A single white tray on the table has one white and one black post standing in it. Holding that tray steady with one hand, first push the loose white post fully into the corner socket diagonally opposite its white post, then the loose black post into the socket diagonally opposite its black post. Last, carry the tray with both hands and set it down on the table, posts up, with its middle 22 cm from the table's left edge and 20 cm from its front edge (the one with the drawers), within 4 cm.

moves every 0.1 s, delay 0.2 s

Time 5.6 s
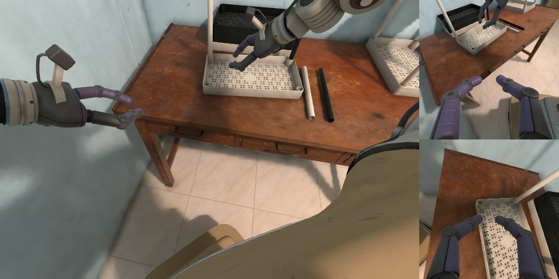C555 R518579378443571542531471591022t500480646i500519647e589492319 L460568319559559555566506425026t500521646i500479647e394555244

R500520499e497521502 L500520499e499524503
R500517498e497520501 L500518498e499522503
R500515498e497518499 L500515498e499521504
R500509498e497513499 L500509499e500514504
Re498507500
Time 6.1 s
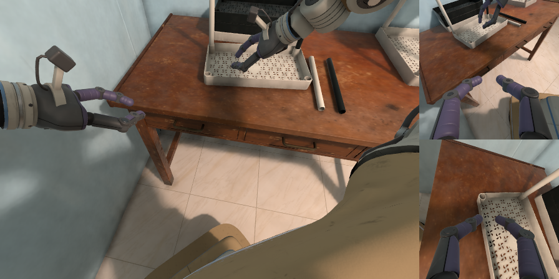C555 R519578376443571542531471591022t500480646i500519647e590490317 L462567317559559555566506425026t500521646i500479647e395555244

L500499498
hold
hold
hold
R499501500t500502500i500498500
R497512501t500503499i500495499e485502512
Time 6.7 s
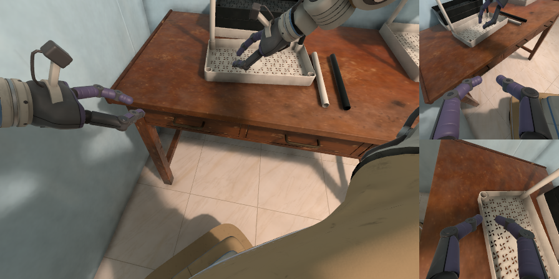C555 R520577375443571542531471591022t500480646i500519647e590489316 L462566316559559555565506425026t500521646i500479647e395554244

R494524503t500507498i500490497e473505520
R494531504t500503499i500497499e467508524
R495531503t500500501i500502501e468512523
R498525501e473511519
R499517499t500498501i500503501e480510513
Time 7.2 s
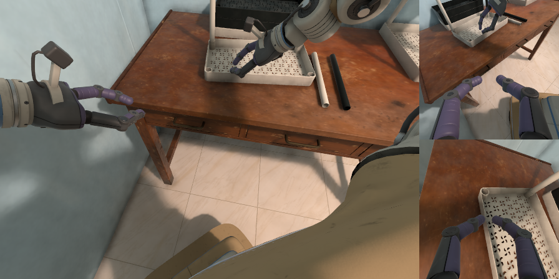C555 R518587377444571542531471591010t500485645i500512645e579492324 L462566316559559555566505425026t500521646i500479647e395554244

R500508499e489507508
hold
hold
Rt500506500i500495500
hold
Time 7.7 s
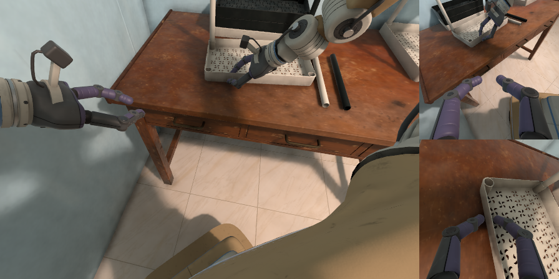C555 R517594377443571542531471591017t500483646i500516647e574494327 L462566316559559555565506425026t500521646i500479647e395554244

Ri500495500
Rt500506500i500495500
Rt500506500i500495500
Rt500506500i500495500
Rt500502499i500498499
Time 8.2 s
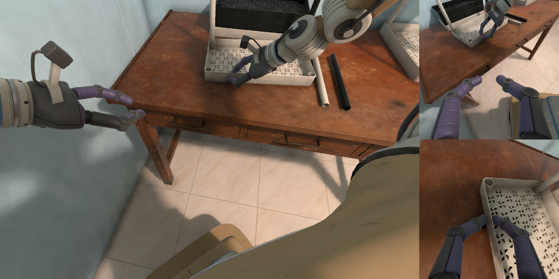C555 R517594377443571542531471591002t500491647i500510647e574494327 L462566316559559555565505425026t500521646i500479647e395554244

Rt500510495i500485493
Rt500518490i500473484
Rt500524485i500465477
hold
R499498497t500522487
R493498492501499500500
R484498486501498500500e493500502
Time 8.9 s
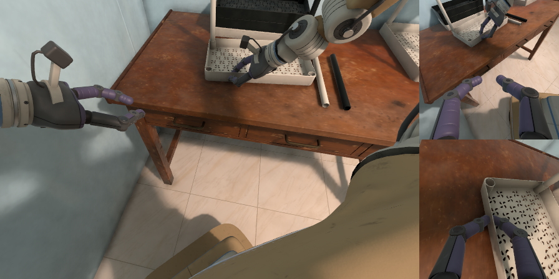C555 R517594377443571542531471591000t500495645i500508646e574494327 L462566316559559555565505425026t500521646i500479647e395554244

R475498479500496500500e494501502
R468498473500495500500e497504504
R465498471500494500500e499508506
R466497471500494500500e499510507
R465498470500494500500e497513509
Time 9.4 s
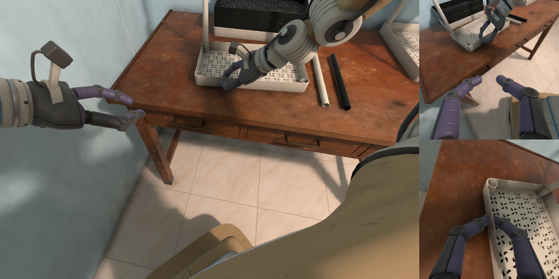C555 R506594368441571539525471592000t500495645i500508646e572495328 L462566316559559555565506425026t500521646i500479647e395554244

R467498472500495500500e494514510
R473497477500496500500e493511508
R480497483500496500500t500516491i500473484e493509506
R489498491t500506498i500490496e496506504
Rt500499500i500501500e498504503
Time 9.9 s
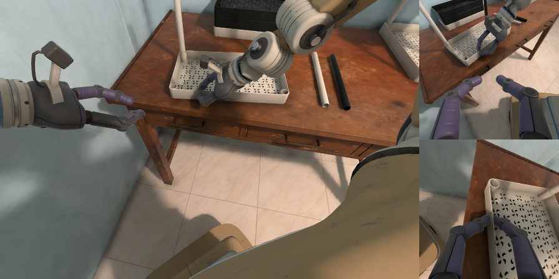C555 R490594355438571533517471594000t500495645i500508646e570500332 L462566316559559555565505425026t500521646i500479647e395554244

Rt500497500i500503500
Rt500496499i500505499
Rt500486500i500513500
Rt500486500i500512500
Rt500490501i500508501
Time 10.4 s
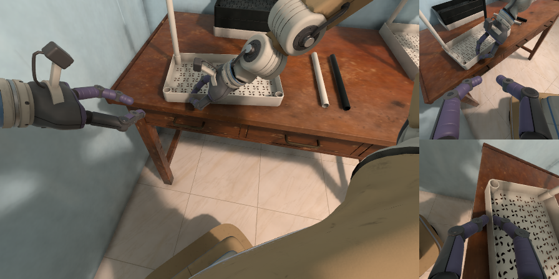C555 R488594354438571532516471595005t500490645i500512646e570501333 L462566316559559555565506425026t500521646i500479647e395554244

R500498498i500502500
hold
hold
hold
R508489498498504501500t500497500i500503500e513500497
R517479497496509501500e530500493
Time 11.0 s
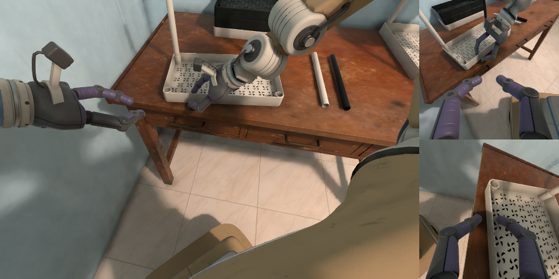C555 R488594354438571532516471594027t500478646i500521647e570501333 L462566316559559555565505425026t500521646i500479647e395554244

R530472498494515502500e541498486
R541470501492519503500i500501500
R549475505493522503500
R553481508494524503500 L500499500
R554488510495525503500 L505500505502500500500e501498501
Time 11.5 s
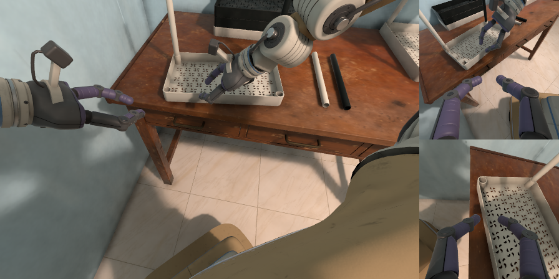C555 R502582354442572538537481591032t500475646i500524647e591499324 L462566316559559555565505425026t500521646i500479647e395554244

R553492511496525502500 L510501512503501501500e503495504
R555494512497527502500 L516503519504502502500e509495509
R554496511497527502500 L519505524505503502500
R556497511498528502500 L522506527506503502500
R556497512499528501500e511494481 L522507527506502502500
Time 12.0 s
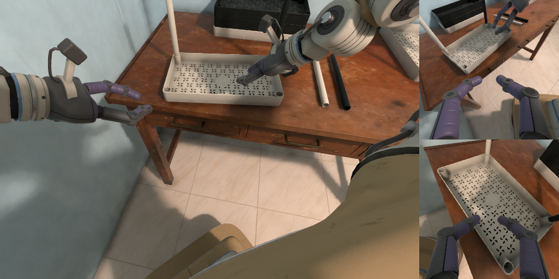C555 R530578360458573555573491567032t500475646i500524647e610505312 L467567323559558556564510423026t500521646i500479647e399552248

R555496511499528501500e506488481 L521508526506502502500e524506513
R556496510499528502500e503486482 L521510527507502502500
R555496510500528502500e501487486 L521511526506502502500
R556496510501528501500 L521512525506502503500
R557497509501527501500 L521514525506502503500
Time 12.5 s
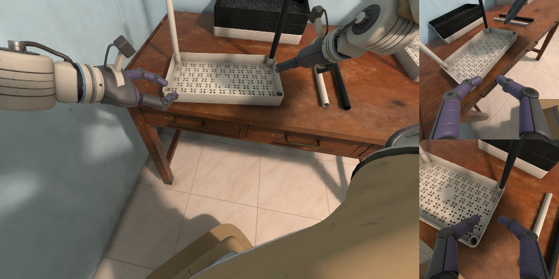C555 R558577367484573566596497526032t500475646i500524647e615501301 L478572337560554559559520422026t500521646i500479647e410554255

R552497508502524501500 L519514523506502502500e522498509
R543497506502519501500 L515512518505501501500e518498507
R530497504502513500500 L510509512504500501500
R516498502502507500500 L505505505
hold
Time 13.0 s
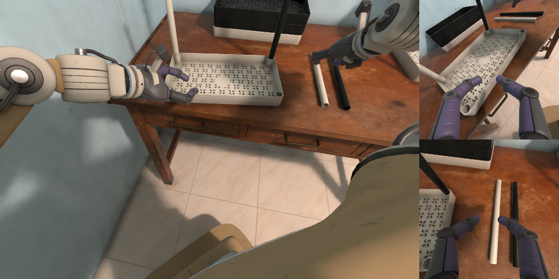C555 R583577372510571569599500486032t500475646i500524647e615498296 L487579350560552561555528422026t500521646i500479647e420553259

hold
hold
hold
hold
R499498499
hold
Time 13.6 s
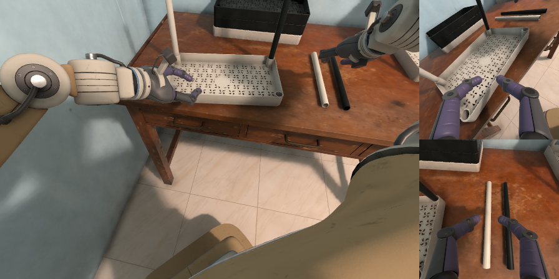C555 R586577372513571570598500482032t500475646i500524647e615498296 L488580351560551562555530422026t500521646i500479647e421554259

R499498498
hold
L500498499
R500500500t500501500i500499500 L501499499t500498499i500502499
R501508507t500505499i500494499 L503505501t500495498i500507498
R502518514t500501500i500499500 L505512503500501500500t500499500i500501500
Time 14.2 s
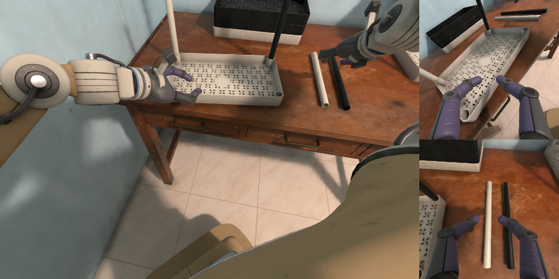C555 R586577372513571570598500482032t500475646i500524647e615498297 L488580351560551562555530422026t500521646i500479647e421553259

R503523518t500505499i500494499 L506516505t500497499i500505499
R504524518t500499500i500501500 L506516504t500502501i500498501
R503525514500500500500 L504516501
R502526510 L502516499
R501520505 L500513499
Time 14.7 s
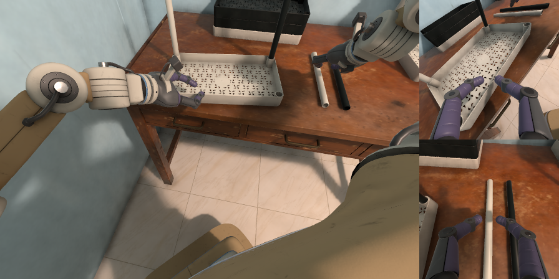C555 R587588380513571569598500482025t500479646i500520646e617509305 L491588353560551561554529421019t500519645i500483646e425556260

R500515501 L500510499
R500507498 L500503498500500500500
R499501498 L500500498
hold
Rt500504500i500496500 Lt500495500i500505500
